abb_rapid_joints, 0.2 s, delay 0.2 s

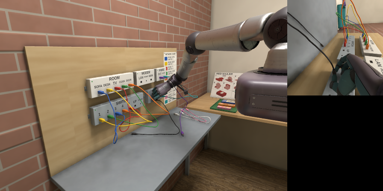R joints 29 91 -35 37 -83 -84 -3, 684 -288 990, 74 6 -67, -8 100 0, 2, tips 18 34 106, 19 57 108, 7 45 62, -10 43 55, -22 42 51. Torso joints 908. Base. Camera 80 569 1278, 61 -76 -24, -78 -62 -4
MoveAbsJ [29.4,91.0,-34.7,36.6,-82.8,-83.7,-3.4], vmax, fine, tool0;
g_MoveTo 2.4;
Set_thumb [18.2,33.9,106.0];
Set_index [19.0,57.2,107.9];
Set_middle [6.6,45.5,62.2];
Set_ring [-10.0,43.1,55.3];
Set_little [-21.9,41.9,50.9];
Set_torso [908.2];
Set_base [0.0,0.0,0.0];

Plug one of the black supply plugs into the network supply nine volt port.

MoveAbsJ [29.8,92.3,-34.7,33.0,-82.8,-83.1,-1.3], vmax, fine, tool0;
g_MoveTo 0.0;
Set_thumb [18.1,48.0,97.8];
Set_index [22.0,41.1,97.9];
Set_middle [6.7,45.2,62.4];
Set_ring [-10.4,43.0,55.5];
Set_little [-21.5,41.9,51.0];
Set_base [0.2,0.0,0.0];
